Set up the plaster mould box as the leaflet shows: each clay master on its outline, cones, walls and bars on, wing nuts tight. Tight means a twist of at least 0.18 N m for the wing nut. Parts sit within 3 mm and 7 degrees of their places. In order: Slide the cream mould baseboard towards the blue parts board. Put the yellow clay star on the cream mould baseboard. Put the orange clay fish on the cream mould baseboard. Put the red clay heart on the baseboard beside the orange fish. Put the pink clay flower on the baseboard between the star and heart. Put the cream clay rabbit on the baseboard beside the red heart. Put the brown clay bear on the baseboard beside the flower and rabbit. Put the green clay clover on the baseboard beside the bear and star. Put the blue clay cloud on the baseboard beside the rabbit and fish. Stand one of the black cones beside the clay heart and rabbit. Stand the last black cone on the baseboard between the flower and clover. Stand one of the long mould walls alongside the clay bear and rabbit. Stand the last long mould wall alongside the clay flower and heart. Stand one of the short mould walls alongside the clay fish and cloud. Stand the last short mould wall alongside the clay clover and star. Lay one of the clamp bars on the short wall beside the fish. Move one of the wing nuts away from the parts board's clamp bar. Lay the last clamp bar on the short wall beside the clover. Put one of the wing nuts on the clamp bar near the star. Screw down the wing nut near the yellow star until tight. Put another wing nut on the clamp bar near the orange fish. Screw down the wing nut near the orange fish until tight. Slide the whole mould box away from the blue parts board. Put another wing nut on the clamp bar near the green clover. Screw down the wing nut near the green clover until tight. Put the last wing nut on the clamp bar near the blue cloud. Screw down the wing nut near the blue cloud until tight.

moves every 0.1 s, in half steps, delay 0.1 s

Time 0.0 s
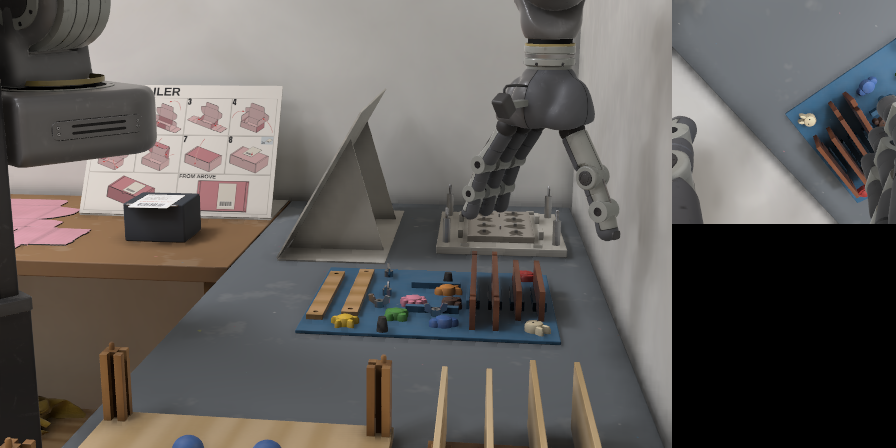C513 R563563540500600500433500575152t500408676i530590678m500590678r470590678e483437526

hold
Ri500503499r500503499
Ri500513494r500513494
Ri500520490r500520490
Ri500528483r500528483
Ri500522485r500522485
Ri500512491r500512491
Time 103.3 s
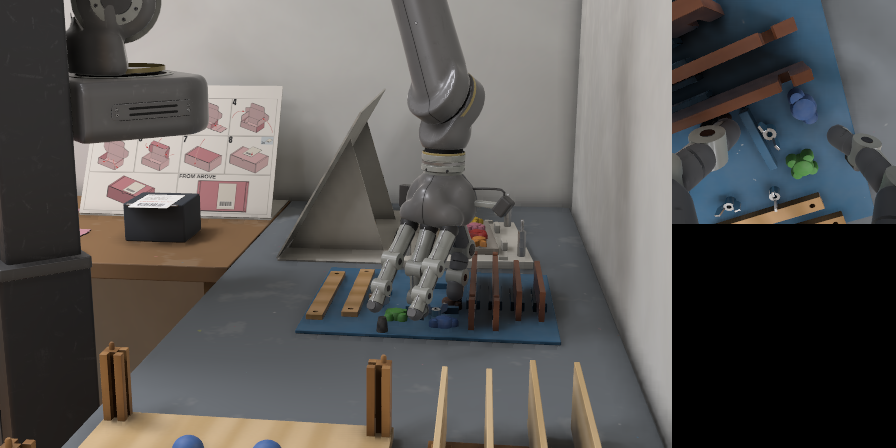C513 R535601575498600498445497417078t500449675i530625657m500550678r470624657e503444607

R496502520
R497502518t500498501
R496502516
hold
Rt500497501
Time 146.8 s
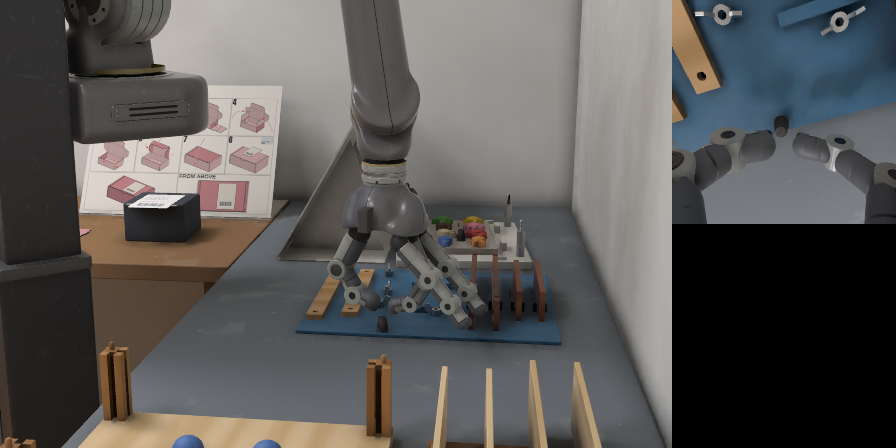C513 R515602562500600500588500453014t500480658i530624657m500518660r470624657e492437564

R498526504t500496500
R499526502
R500518500
R500508500
hold
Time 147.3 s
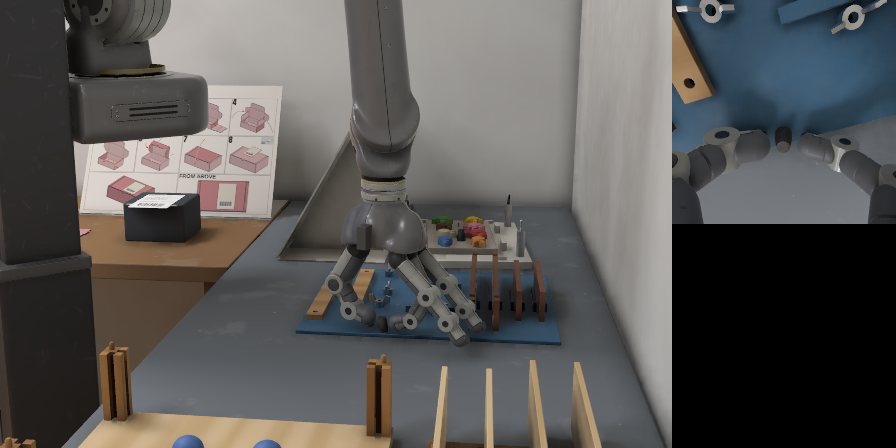C513 R515608562500600499588500452021t500476658i530624657m500521660r470624657e497442566

hold
hold
Rt500507500m500495500
hold
Rm500495500
Rt500504500m500495500
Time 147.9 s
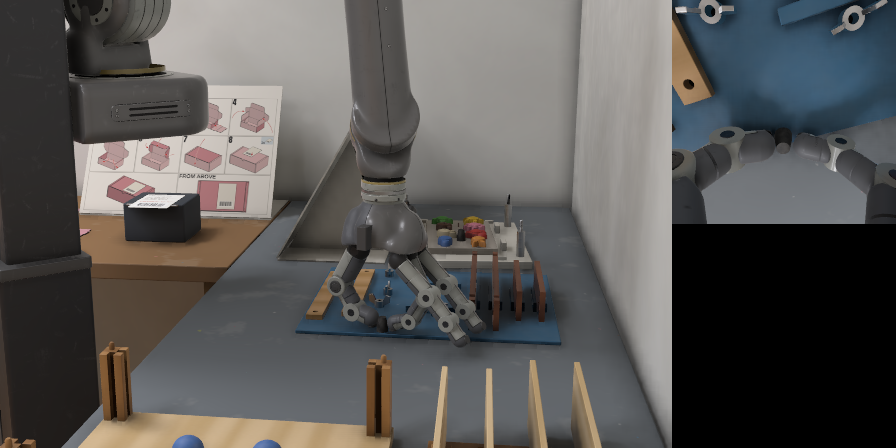C513 R515608562500600499588500452011t500482658i530624657m500517660r470624657e497442566

Rt500503500m500495500
Rt500499499i500499501m500498498r500499501
Ri500494505m500498498r500495505
Ri500493506r500493506
Rt500502499i500492506m500496499r500493506
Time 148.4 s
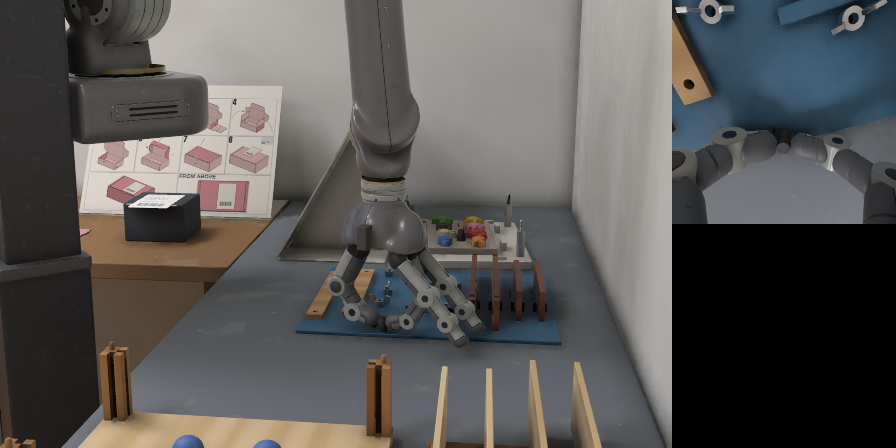C513 R515608562500600499588500452010t500481657i530620661m500515660r470621660e497442566

Ri500493505
Ri500494504r500495503
Ri500496503
Ri500497502r500496503
R498492499i500497502r500497502
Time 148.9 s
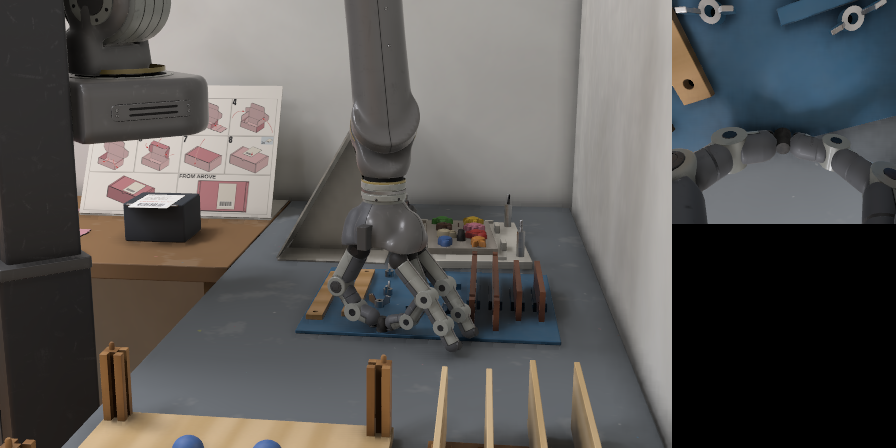C513 R515608562500600499588500452009t500482657i530613666m500514660r470613666e497442566

R498478499
R501458503500498500500
R502438510502496501500
R510438533502486501500
R522452566500472500500e478466532
